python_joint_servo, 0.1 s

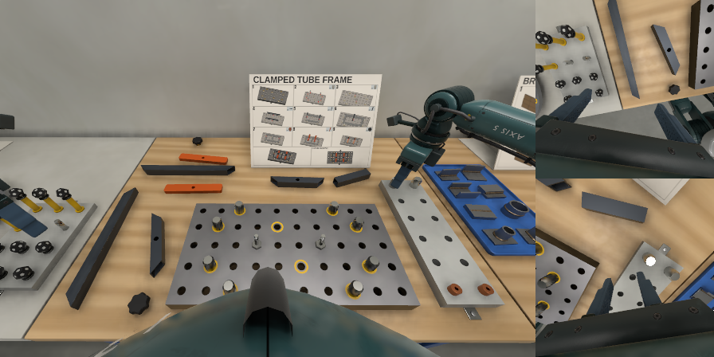R joints 82 57 -85 84 -94 88 -17, 509 -356 952, 0 1 -100, 70 -71 -1, 42. L joints 92 94 -79 119 -83 102 0, 320 431 1053, 0 0 -100, -44 -90 0, 110. Torso joints 420. Base. Head 0 45. Camera 111 0 1350, 71 0 -71, 0 -100 0
right.servo_j([1.430, 0.993, -1.477, 1.469, -1.632, 1.539, -0.304])
right.gripper.move(0.042)
left.servo_j([1.608, 1.646, -1.377, 2.078, -1.457, 1.774, -0.007])
left.gripper.move(0.110)
torso.move(0.420)
base.move(0.000, 0.000, 0.000)
head.move(0.000, 0.785)

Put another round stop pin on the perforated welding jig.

right.servo_j([1.429, 0.912, -1.474, 1.255, -1.643, 1.526, -0.438])
head.move(-0.002, 0.785)
